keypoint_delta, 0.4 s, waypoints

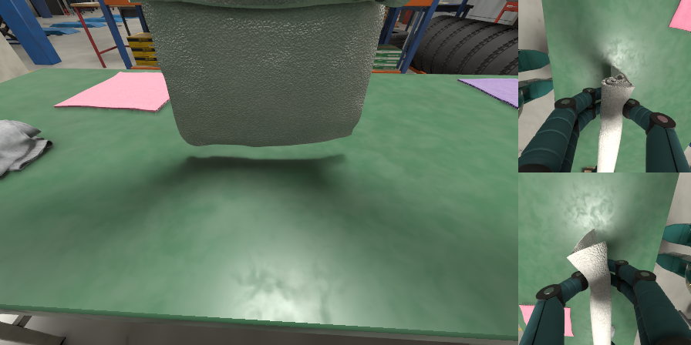R 100 -7 248, -3 100 0, 2 0 -100, 10, tips 0 -21 145, 12 5 147, -12 7 146. L -98 -8 247, 3 100 0, 0 0 100, 8, tips 0 23 145, 12 -2 145, -12 -2 146. Base. Head 0 43. Camera 1037, 0 68 73, 100 0 0

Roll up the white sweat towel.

R501501500500499491500499511t500524490i500482491m500484492 L499501501500500492500500508t500476490i500516492m500517491
